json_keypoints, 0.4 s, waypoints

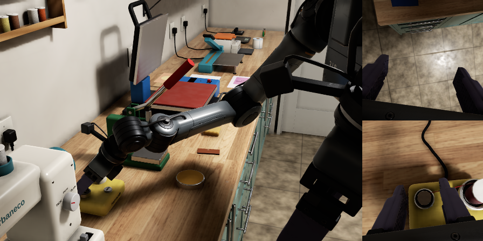R 664 -149 75, 63 -18 -75, -28 -96 0, 47. L 320 410 386, 23 -21 -95, -63 -78 2, 94. Base. Camera 464 713 643, -6 -91 -42, -100 6 0
{"right": {"points": [588.8, -127.3, 165.2, 673.8, -117.2, 74.7, 654.9, -181.6, 74.6]}, "left": {"points": [292.0, 435.8, 499.5, 284.3, 366.0, 386.8, 355.7, 454.7, 384.5]}, "base": [0.0, 0.0, 0.000]}

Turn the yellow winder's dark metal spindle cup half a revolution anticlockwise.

{"right": {"points": [616.7, -134.5, 193.8, 685.6, -124.0, 90.4, 643.1, -174.7, 78.8]}, "left": {"points": [292.0, 435.9, 500.6, 284.3, 366.0, 387.8, 355.8, 454.8, 385.6]}, "base": [-0.1, 0.0, 0.000]}
